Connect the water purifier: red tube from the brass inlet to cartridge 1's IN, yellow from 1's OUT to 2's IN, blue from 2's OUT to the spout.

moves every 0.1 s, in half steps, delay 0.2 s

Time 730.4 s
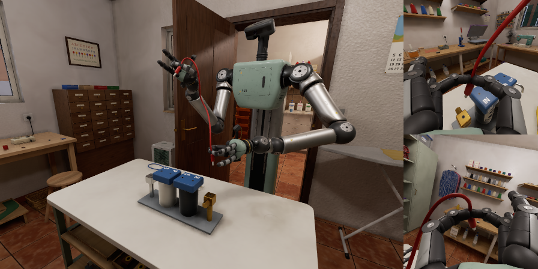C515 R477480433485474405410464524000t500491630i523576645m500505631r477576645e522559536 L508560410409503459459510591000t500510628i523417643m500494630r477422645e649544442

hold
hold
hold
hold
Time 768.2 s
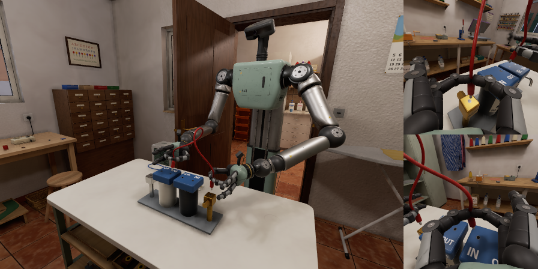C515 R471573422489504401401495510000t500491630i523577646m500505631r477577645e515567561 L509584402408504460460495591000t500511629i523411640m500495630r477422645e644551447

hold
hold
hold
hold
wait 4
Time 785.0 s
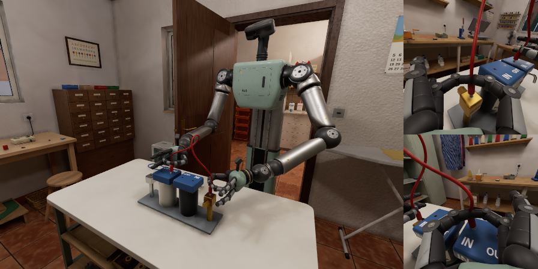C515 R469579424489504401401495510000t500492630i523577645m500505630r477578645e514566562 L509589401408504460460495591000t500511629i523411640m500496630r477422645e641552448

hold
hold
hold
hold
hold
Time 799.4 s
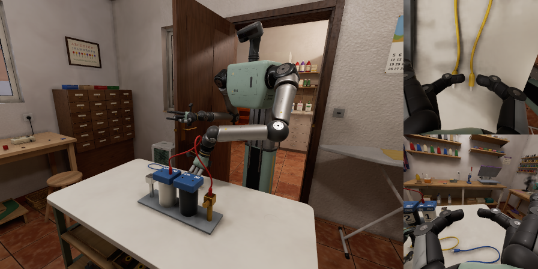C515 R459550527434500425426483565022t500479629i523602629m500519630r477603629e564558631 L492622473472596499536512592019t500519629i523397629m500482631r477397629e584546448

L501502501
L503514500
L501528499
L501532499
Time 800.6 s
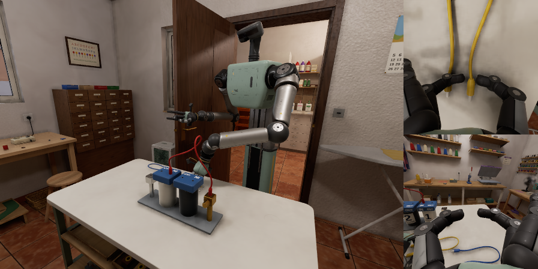C515 R459550527434500425426483565022t500479629i523602629m500519630r477603629e564558631 L492631472471596498536512592018t500518629i523397629m500482631r477397629e585548450

Lt500496501m500505500
Lm500505500
Lt500496501m500505500
Lm500505500
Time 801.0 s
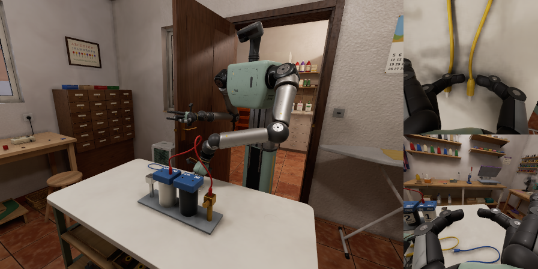C515 R459550527434500425426483565022t500479629i523602629m500519630r477603629e564558631 L493631473471596499537512592014t500517628i523397629m500485631r477397629e585548450

Lt500497501m500505500
Lm500505500
Lt500498498i500501501m500507496r500501501
Lt500487491i500505504m500522483r500505504
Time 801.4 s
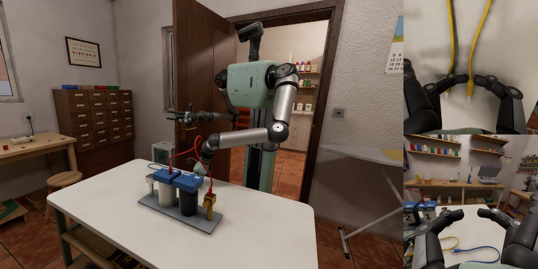C515 R459550527434500425426483565022t500479629i523602629m500519630r477603629e564558631 L493631473471596499536512592006t500513629i523397629m500490631r477397629e585548450

Lt500479483i500506505m500533469r500506505
Lt500478483i500506505m500532469r500506505
Lt500481487i500506505m500528475r500506505
Lt500484490i500506505m500525481r500506505
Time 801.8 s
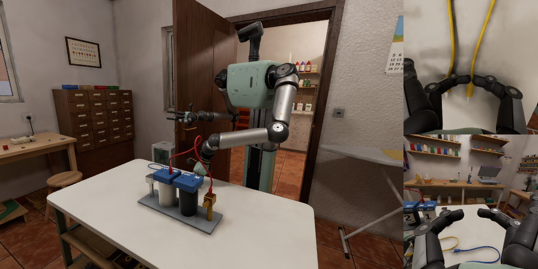C515 R459550527434500425426483565022t500479629i523602629m500519630r477603629e564558631 L493632472472596499536512592000t500511627i523401632m500493629r477402633e585548450

Lt500487492i500507505m500522485r500507505
Li500507505r500507505
Lt500484490i500506504m500525481r500506504
Lt500482487i500506503m500528476r500506504
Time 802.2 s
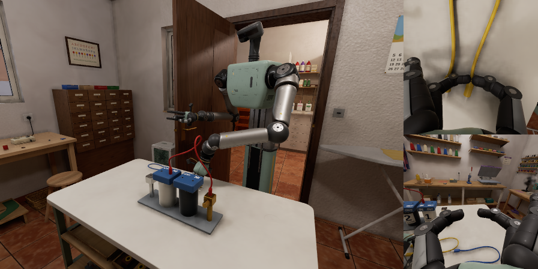C515 R459550527434500425426483565022t500479629i523602629m500519630r477603629e564558631 L493631472472596498536512592000t500511627i523409638m500493630r477408638e585548450

Lt500480485i500503502m500531472r500504503
L501500501500502500500t500478482i500503502m500533467
Lt500477481i500504502m500534465r500502501
Li500501500r500501501
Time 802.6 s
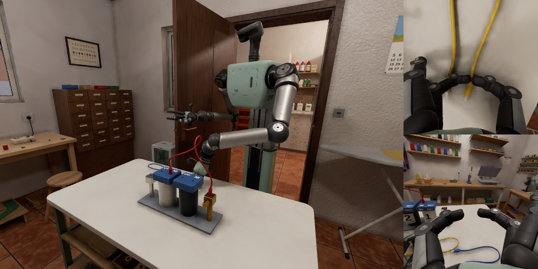C515 R459550527434500425426483565022t500479629i523602629m500519630r477603629e564558631 L493631472472596498536513592000t500511628i523414642m500493630r477410639e585548450

Rt500498500m500502500 L501496501t500477481
Rt500495500m500505500 L501476501i500501500m500535465r500503502e497492492
L499448501501498501500t500477482i500504502m500534467r500502501e496486486
L495414503505498507500t500480485i500506503m500531472r500503502e500484482
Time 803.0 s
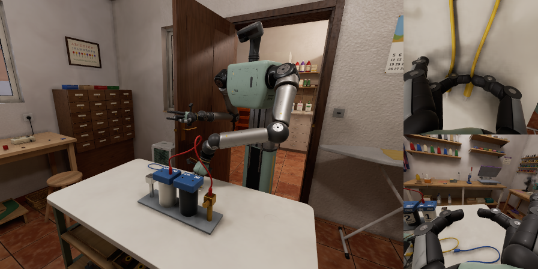C515 R459550527434500425426483565024t500478629i523602629m500520631r477603629e564558631 L493631472472596498537513592000t500510628i523416642m500493630r477411640e585547449

L492392506508498512500t500482487i500507503m500528477r500505503e509482478
L486384509513496522500t500485490i500506503m500524482r500505503e524486476
L481390515519494530500t500484488i500504501m500526479r500501500e540492476
L483404517523492534500t500481486m500529475e554500481
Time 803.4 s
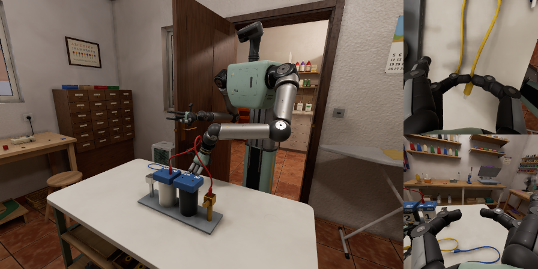C515 R459550527434500425426483565032t500474629i523602629m500524631r477603629e564558632 L491611473465594502535512593000t500510629i523423645m500493631r477415642e587544444

R501498499 L480410517523492537500t500479483i500499499m500532470r500499499e559504488
R499500489500498500500 L478418518522492538500t500477481m500534466r500502501e561508495
R497504479499496499500 L478422515522492538500t500475478m500536462
R496508465498492496500 L478420513525488538500i500498499r500503501
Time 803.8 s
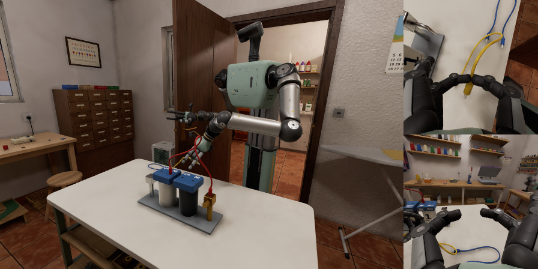C515 R459550527434500425426483565032t500474629i523602629m500524631r477603629e563558631 L486590477442580513527504596000t500510629i523425646m500493631r477416642e599545442

R499510453500490494500 L478420513525488538500
R500510449498488493500 L478416510523486537500r500502501
R503510449498486493500 L479412508523484537500r500503501
R505510449498486493500 L480404504525480535500m500537461e527520524
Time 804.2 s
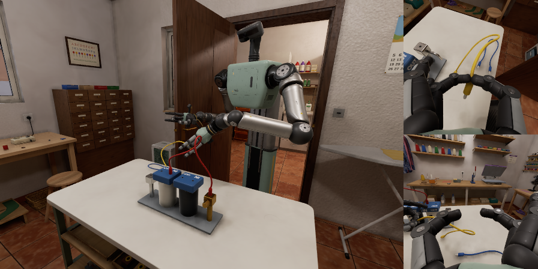C515 R458552518439501421421486560032t500474629i523602629m500524631r477603629e556563626 L480572480421558519519493598000t500510629i523423645m500493631r477419644e610548444

R506510451498486493500 L480398498523478534500e516520525
R508510448498484493500 L481388494525476533500e503524530
R508510448499484492500 L484390491524474530500e492528533
R507510450498484490500 L485388487523472528500t500475477e481528537
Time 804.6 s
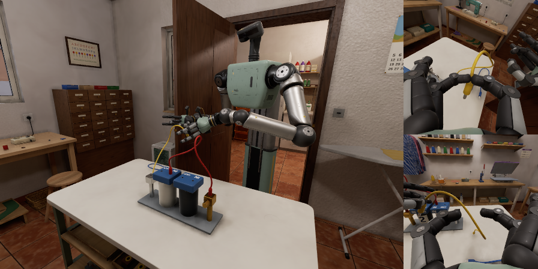C515 R459554506448503415415491552032t500474629i523602629m500524631r477603629e547566621 L475550480406532514507479597000t500510629i523423645m500493632r477422645e613553450

R510512450498484490500 L486384485521472527500e467526540
R508512451499484492500 L489386482520472523500e454524540
R507512450499484492500 L490386478520472523500
R505510449499484492500 L490386478518472522500
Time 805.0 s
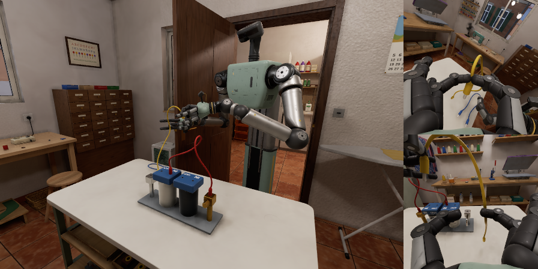C515 R461557494459505409409498541032t500474629i523602629m500524631r477603629e538568616 L471525476401512498493463593000t500510629i523423645m500494632r477422645e606558457

R504510450501486493500 L491388476517472520500e415512553
R500508460500490494500 L495410482515478516500e423504541
R498504472500494497500 L496436489511484512500e438498533
R502500486 L500464494505490507500
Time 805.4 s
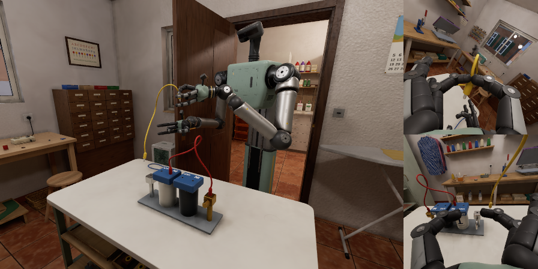C515 R461560483469507405405504531032t500474629i523602629m500524631r477603629e530570609 L469501470402499478482449584000t500510629i523423645m500494632r477422645e590561467

R504498496 Lt500476479m500536463r500501500
Lt500478482i500503502m500533469r500504502
Lt500481485i500506503m500530474r500507503
Lt500484488i500507503m500526480
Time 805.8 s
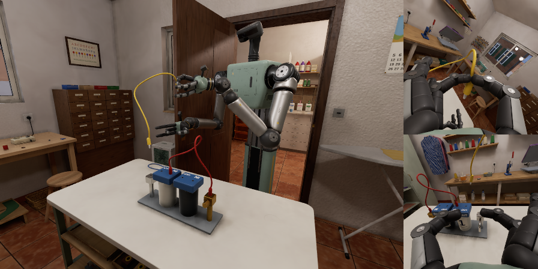C515 R461560480471507404404504529032t500474629i523602629m500524631r477603629e529570607 L468495469404496473479445581000t500510630i523423645m500494632r477423645e585561470

Lt500486490i500503501m500522483r500502501
L503498500i500498499r500498499
L503498497499500501500i500496498r500496498
Li500496498r500496498
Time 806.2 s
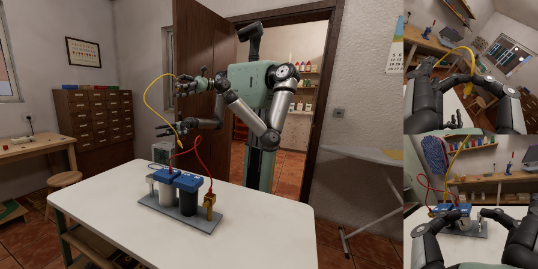C515 R461560480471507405404504529032t500474629i523602629m500524631r477603629e529570607 L468495469404496473479445581000t500510630i523428648m500494632r477428647e585561470

Li500497499r500497499
L503498503
hold
Li500499500r500499500
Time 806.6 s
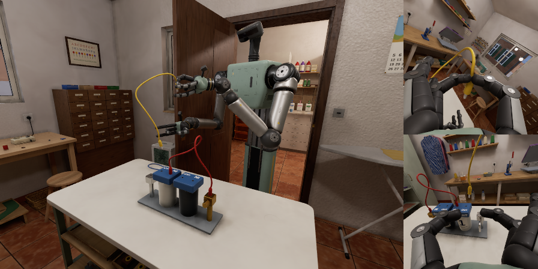C515 R461560480471507405404504529032t500474629i523602629m500524631r477603629e529570607 L468495468404495473480445581000t500510630i523424646m500494632r477424646e586561470

hold
hold
hold
hold
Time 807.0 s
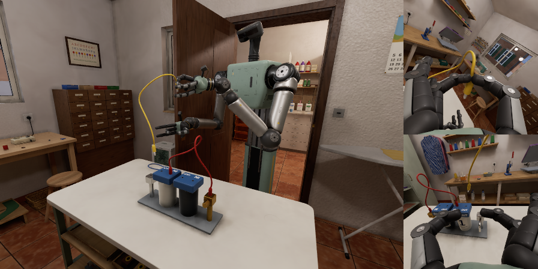C515 R461560480471507405404504529032t500474629i523602629m500524631r477603629e529570607 L468495468404495473480445581000t500510630i523422645m500494632r477422645e586561470

hold
hold
hold
hold
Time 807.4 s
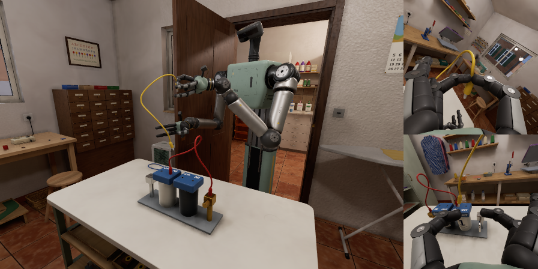C515 R461560480471507405404504529032t500474629i523602629m500524631r477603629e529570607 L468495468404495473480445581000t500510630i523422645m500494632r477422645e586561470

hold
hold
hold
hold
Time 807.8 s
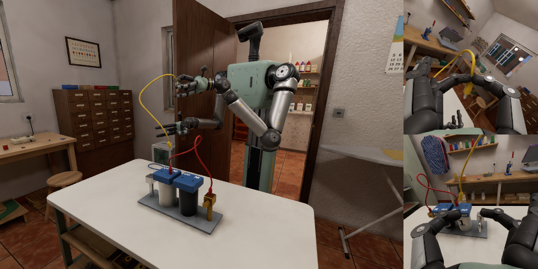C515 R461560480471507405404504529032t500474629i523602629m500524631r477603629e529570607 L468495468404495473480445581000t500510630i523422645m500494632r477422645e586561470

hold
hold
hold
hold
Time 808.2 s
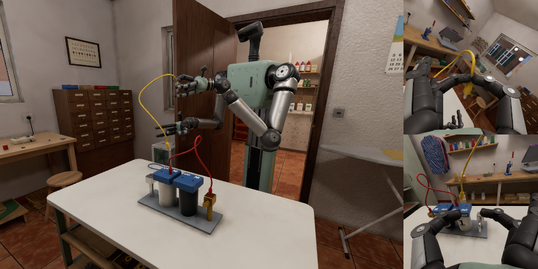C515 R461560480471507405404504529032t500474629i523602629m500524631r477603629e529570607 L468495468404495473480445581000t500510630i523422645m500494632r477422645e586561470

hold
hold
hold
hold
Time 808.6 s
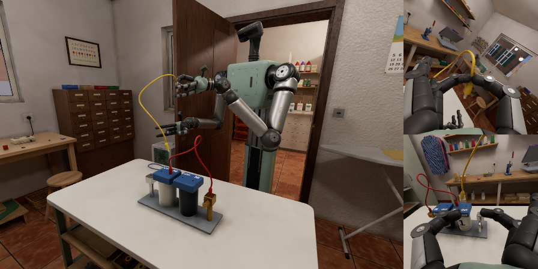C515 R461560480471507405404504529032t500474629i523602629m500524631r477603629e529570607 L468495468404495473480445581000t500510630i523422645m500494632r477422645e586561470

hold
hold
hold
hold
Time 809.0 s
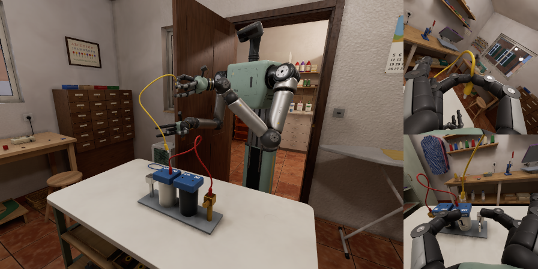C515 R461560480471507405404504529032t500474629i523602629m500524631r477603629e529570607 L468495468404495473480445581000t500510630i523422645m500494632r477422645e586561470

hold
hold
hold
hold
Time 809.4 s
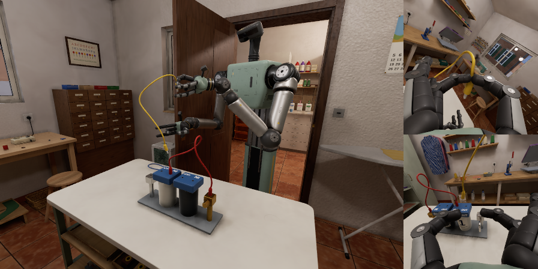C515 R461560480471507405404504529032t500474629i523602629m500524631r477603629e529570607 L468495468404495473480445581000t500510630i523422645m500494632r477422645e586561470

hold
hold
hold
hold
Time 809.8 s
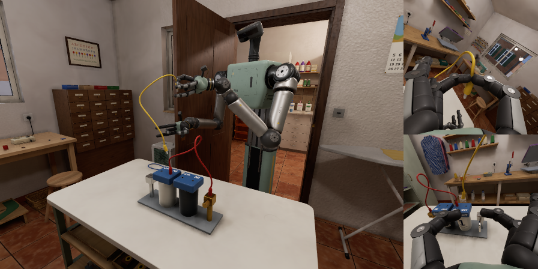C515 R461560480471507405404504529032t500474629i523602629m500524631r477603629e529570607 L468495468404495473480445581000t500510630i523422645m500494632r477422645e586561470

hold
hold
hold
hold
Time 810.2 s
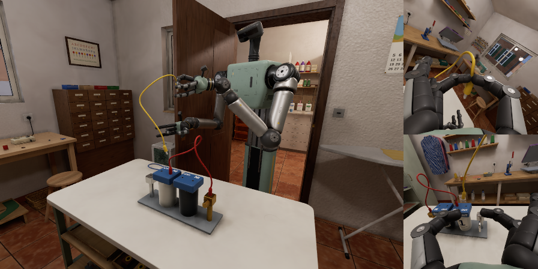C515 R461560480471507405404504529032t500474629i523602629m500524631r477603629e529570607 L468495468404495473480445581000t500510630i523422645m500494632r477422645e586561470

hold
R500502484499500499500t500504500m500498500
R498504463497500497500t500505499i500500501m500496499r500499501
R495506439497500497500t500511496i500498502m500486494r500496504
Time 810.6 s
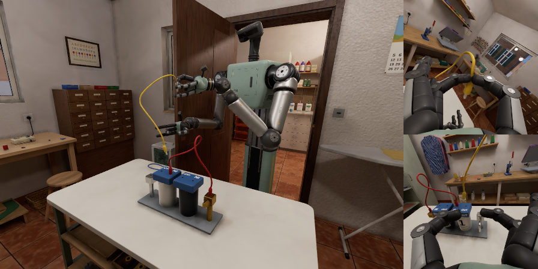C515 R461560480471507405404505529032t500474629i523602629m500524631r477603629e529570606 L468495468404495473480445581000t500510630i523422645m500494632r477422645e586561470

R494510422494500498500t500501500i500500501m500498500r500499500
R494510417494500498500t500505498i500498502m500491497r500498502
R492510418496500496500t500497502i500501499m500505503r500502498
R493508424496502496500
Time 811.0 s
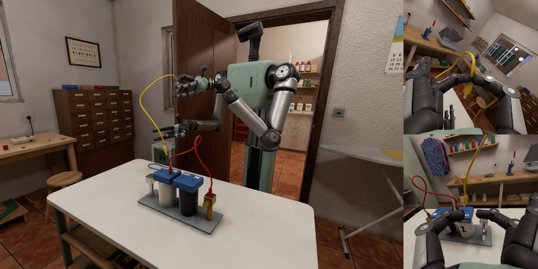C515 R460563465472504404405508529018t500481627i523602630m500516628r477600631e526570592 L468495468404495473480445581000t500510630i523422645m500494632r477422645e586561470

R494508428
R494504441499500499500r500503497
R490500457
R491500471
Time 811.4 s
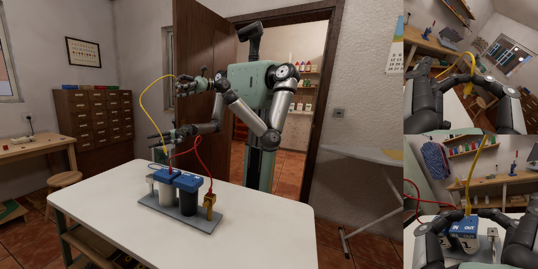C515 R458565448471502404405511529023t500479629i523602629m500520630r477600632e522569579 L468495468404495473480445581000t500510630i523422645m500494632r477422645e586561470

R495500482
R499498492
Rr500503497
hold
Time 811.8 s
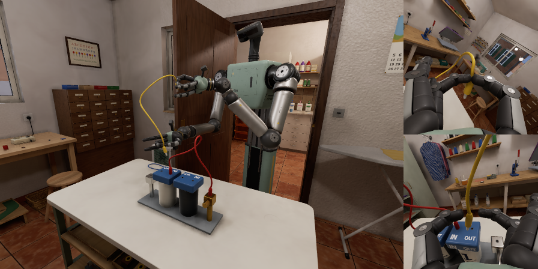C515 R456565442471502404405511529024t500478629i523603629m500520630r477601631e520567574 L468495468404495473480445581000t500510630i523422645m500494632r477422645e586561470

hold
R500500500t500505500m500497500r500502498
R499502499m500495500
R500502497t500505500
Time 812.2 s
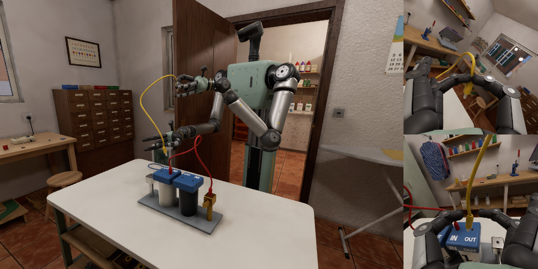C515 R456565442471502404405511529024t500478629i523603629m500520630r477601631e520567574 L468495468404495473480445581000t500510630i523422645m500494632r477422645e586561470

R501500499t500504500m500495500
Rm500495500
Rt500503500m500495500
Rt500503499m500495500
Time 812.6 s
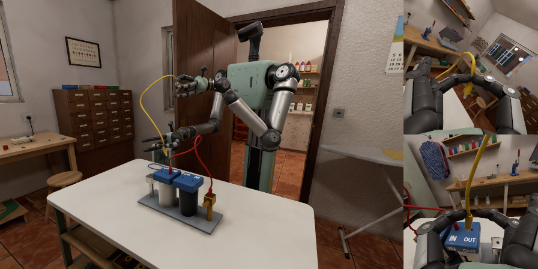C515 R456566441471502404405511529014t500483629i523603629m500515630r477600631e520567573 L468495468404495473480445581000t500510630i523422645m500494632r477422645e586561470

Rt500504499m500495500
Rt500504500m500495500
Rt500504500m500495500
Rt500499500m500499500
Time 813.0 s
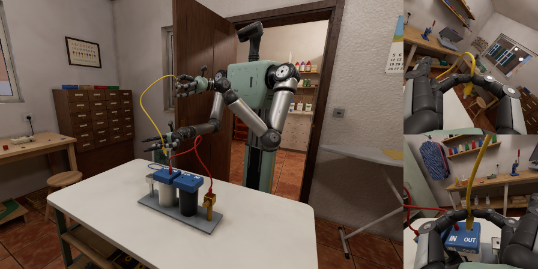C515 R456566441471502404405511529005t500486629i523603629m500509631r477600631e520567573 L468495468404495473480445581000t500510630i523422645m500494632r477422645e586561470

Rt500508495i500497503m500487492r500501499
Rt500514491i500494505m500479485r500497502
Rr500494505
Rt500512492i500494505r500493505
